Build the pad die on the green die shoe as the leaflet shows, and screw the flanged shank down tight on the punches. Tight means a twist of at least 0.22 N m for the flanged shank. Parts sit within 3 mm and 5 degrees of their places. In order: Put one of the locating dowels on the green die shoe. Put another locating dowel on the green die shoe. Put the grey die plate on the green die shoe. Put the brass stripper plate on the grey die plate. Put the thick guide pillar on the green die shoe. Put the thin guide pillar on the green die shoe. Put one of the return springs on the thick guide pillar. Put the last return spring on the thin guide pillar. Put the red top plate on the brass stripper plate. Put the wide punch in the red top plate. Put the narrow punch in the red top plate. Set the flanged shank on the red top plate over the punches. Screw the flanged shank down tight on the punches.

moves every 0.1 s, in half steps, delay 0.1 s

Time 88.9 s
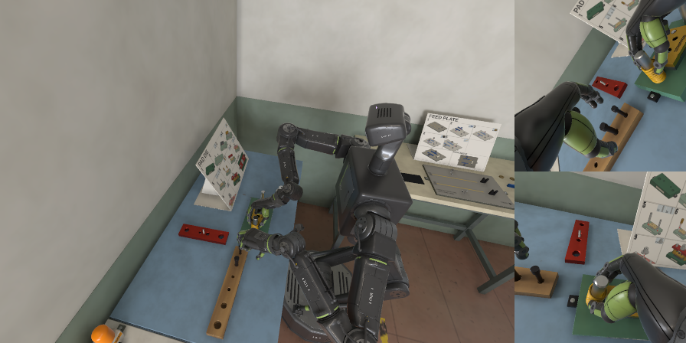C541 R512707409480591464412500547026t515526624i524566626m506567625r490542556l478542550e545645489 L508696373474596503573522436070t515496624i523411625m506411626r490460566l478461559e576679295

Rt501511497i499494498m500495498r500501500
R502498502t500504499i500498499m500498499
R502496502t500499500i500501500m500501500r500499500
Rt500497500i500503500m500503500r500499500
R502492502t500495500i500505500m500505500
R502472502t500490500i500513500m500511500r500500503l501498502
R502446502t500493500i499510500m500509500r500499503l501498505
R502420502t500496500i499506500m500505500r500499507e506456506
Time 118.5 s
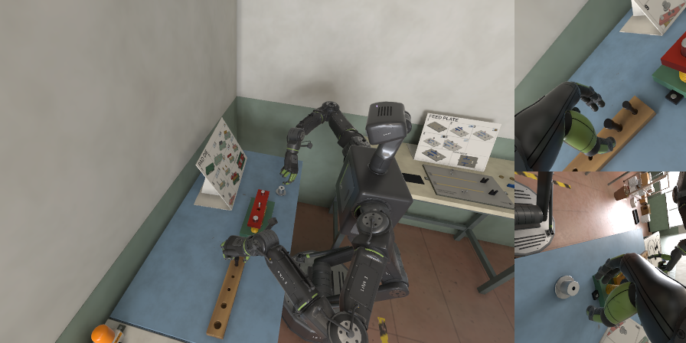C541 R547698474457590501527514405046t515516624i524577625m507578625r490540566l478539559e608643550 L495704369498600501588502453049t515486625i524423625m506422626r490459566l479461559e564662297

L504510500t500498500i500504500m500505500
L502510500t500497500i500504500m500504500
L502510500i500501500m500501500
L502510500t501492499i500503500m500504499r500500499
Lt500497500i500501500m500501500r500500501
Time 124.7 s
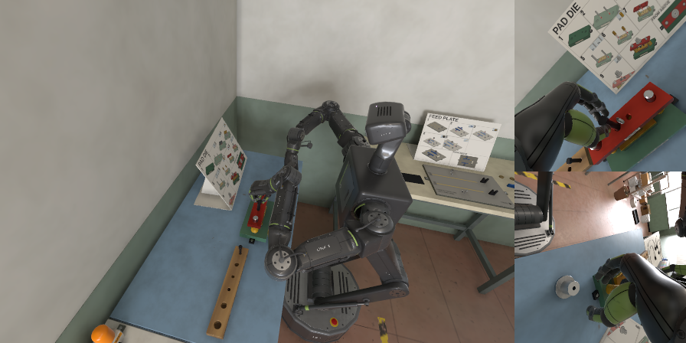C541 R547698474457590501527514405046t515516624i524577625m507578625r490540566l478539559e608642550 L516687424498600502592503460011t516467624i524441625m506441625r490458556l478458551e529661341

L502520498
L502542498
L500550496
L500546496
L502528498
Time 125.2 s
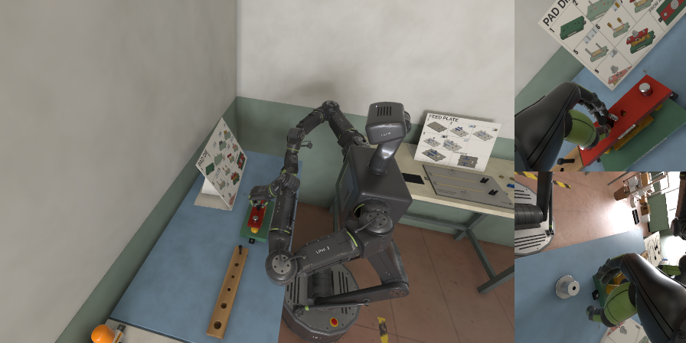C541 R547698474457590501527514405046t515516624i524577625m507578625r490540566l478539559e608642550 L516697424498600501592503460011t516467624i524441625m506441625r490458556l478458551e530667339

hold
hold
hold
Lt500494498i500503499m500503498
L502494498t501500500i500501500m500501500
Lt500502500i500498500m500498500
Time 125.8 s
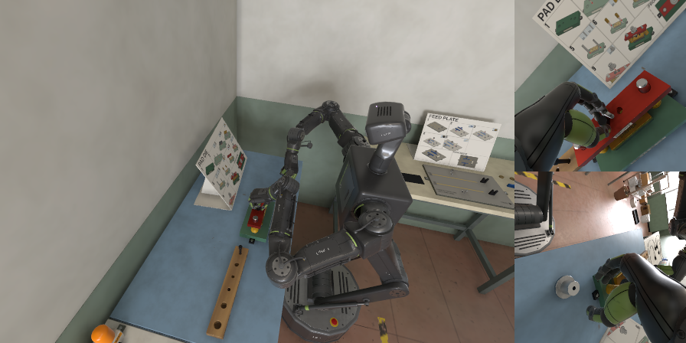C541 R547698474457590501527514405046t515516624i524577625m507578625r490540566l478539559e608642550 L516698424498600502592503460012t516468624i524441625m506440625r490458556l478458551e531668339

L502492498t500504500i500496500m500496500
L502474496t500507500i500490500m500491500r500501502l500501501
L500454492500500502500i500491500m500492500r500503503l501503503
L495454478504500510500t499504500i499494500r500502506l501502506e503474478
L490466461507502520500r500501504l500501504e516484451
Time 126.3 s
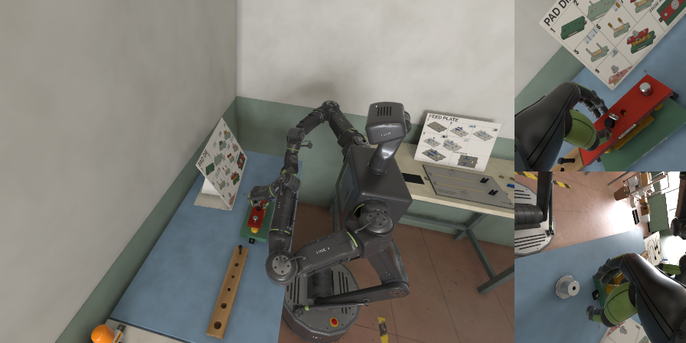C541 R547698474457590501527514405046t515516624i524577625m507578625r490540566l478539559e608642550 L516691423496600502592505460028t516475624i524432625m506432625r490460558l478460553e530664337

L486482447511502527500r500500503l500501502e531500429
L483494439511502531500r500500502l500500502e544510416
L481500435510502533500r500500502
L481502437511504531500r500500502l500500503
L481502439507504522500r500500502
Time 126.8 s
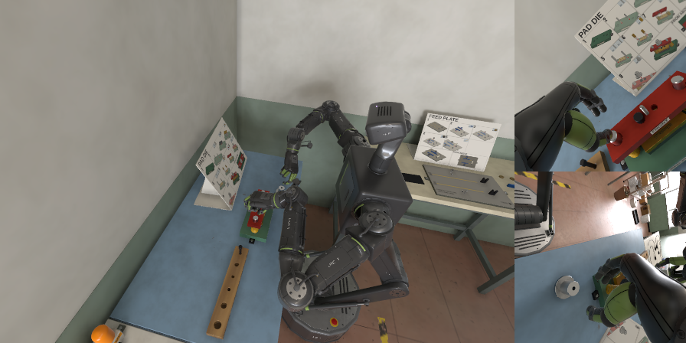C541 R547698474457590501527514405046t515516624i524577625m507578625r490540566l478539559e608642550 L510688409470595512586532460030t515476624i523431625m506431625r490460563l478460557e543666315

L479502439r500500502
L477504439496502490500r500500502l501500501
L473504441489504475500
L473504447487504469500
L476508451488504467500
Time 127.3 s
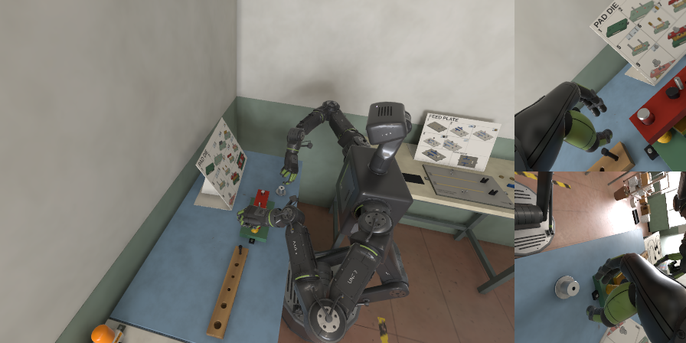C541 R547698474457590501527514405046t515516624i524577625m507578625r490540566l478539559e608642550 L504690394472595511585530457030t515476624i523431625m506431625r490460566l479461559e554661303

L480516457489504469500
L484526463489502473500
L487546471493502484500e504500496
L491562478
L497562486
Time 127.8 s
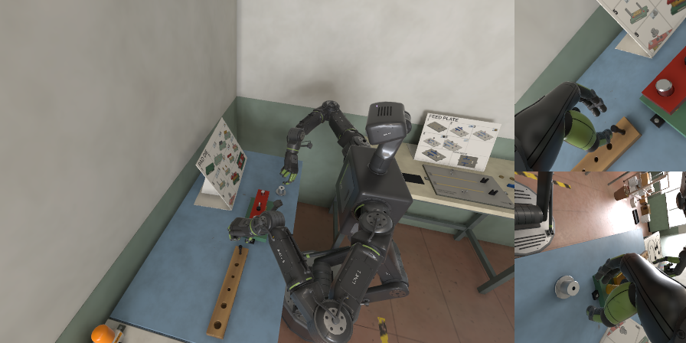C541 R547698474457590501527514405046t515516624i524577625m507578625r490540566l478539559e608641550 L498699382497600501588503453030t515476624i523431625m506431625r490460566l479461560e556659301

L500552492500500500500
L502528498
hold
hold
L502498500
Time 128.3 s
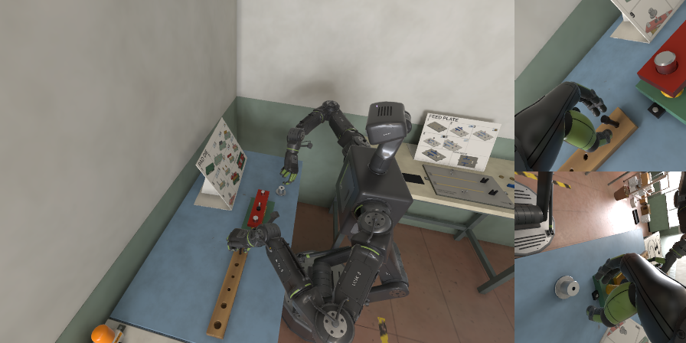C541 R547698474457590501527514405046t515516624i524577625m507578625r490540566l478539559e608641550 L498708381498600502588503453030t515476624i523431625m506431625r490460566l479461560e557662301

L502498500t500495500i500505500m500505500
L504498502
L504498504i500505500
L502498504t500496500i500505500m500505500
Lt500496500i500505500m500505500
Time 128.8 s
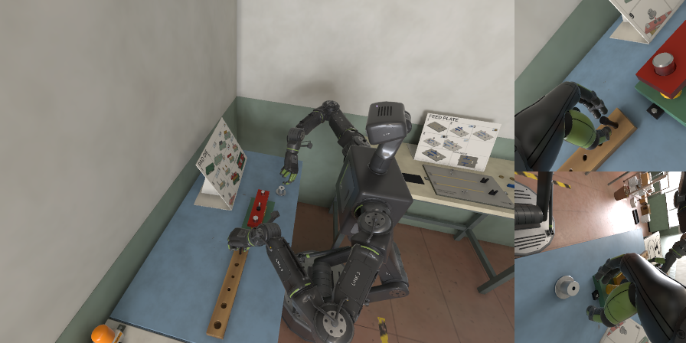C541 R547698474457590501527514405046t515516624i524577625m507578625r490540566l478539559e608641550 L498708381497600502588503453020t515471624i523436625m506436625r490460566l479461560e557662301

Li500505500m500505500
Lt500496500i500505500m500505500
Lt500496500i500505500m500505500
Lt500496500i500506500m500505500
Lt500501500i500500499m500503500
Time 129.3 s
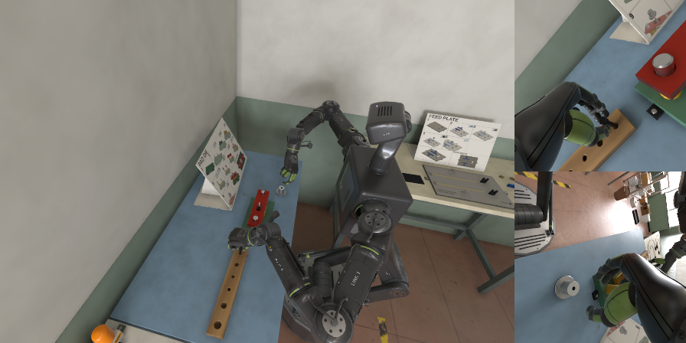C541 R547698474457590501527514405046t515516624i524577625m507578625r490540566l478539559e608641550 L498708381497600502588503453009t515467625i524443626m507443626r490460566l479461560e557662301

Lt501495499i500503499m500501499
Lt501490497i499504498m499503498r500500498l500500498
Lt501488496r500500497
Lt501491497l501500497
L502496500i499506498m500504498r500500497
